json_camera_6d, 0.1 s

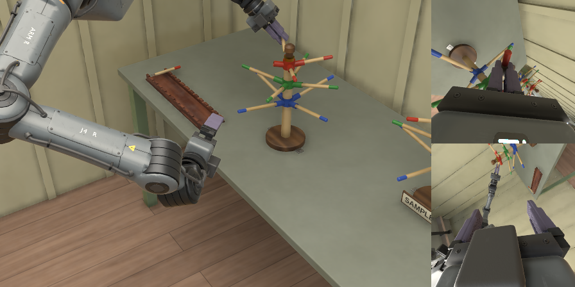R -15 -9 1268, 25 -43 87, -32 81 49, 94. L 214 -336 1885, 68 69 25, 70 -50 -52, 10. Base. Camera 1156, -3 -80 -59
{"right": {"position": [-0.015, -0.009, 1.268], "rotation": [0.913, 0.402, -0.068, -0.320, 0.810, 0.492], "gripper": 0.094}, "left": {"position": [0.214, -0.336, 1.885], "rotation": [0.231, -0.528, 0.817, 0.696, -0.497, -0.518], "gripper": 0.010}, "base": [0.000, 0.000, 0.000]}

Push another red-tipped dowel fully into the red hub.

{"right": {"position": [-0.015, -0.009, 1.268], "rotation": [0.913, 0.402, -0.068, -0.320, 0.810, 0.492], "gripper": 0.094}, "left": {"position": [0.217, -0.328, 1.872], "rotation": [0.217, -0.520, 0.826, 0.689, -0.518, -0.507], "gripper": 0.000}, "base": [0.000, 0.000, 0.000]}
